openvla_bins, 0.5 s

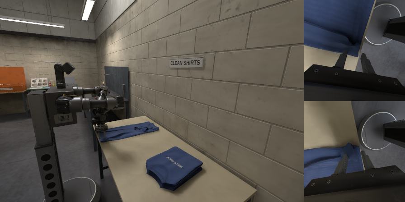R -485 353 1341, -2 97 24, -87 10 -48, 41. L -595 305 1528, -1 97 24, -87 10 -48, 41. Base. Camera 722, 2 -97 -24

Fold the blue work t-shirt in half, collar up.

126 151 135 128 128 128 94 127 151 134 128 128 129 95 128 128 128
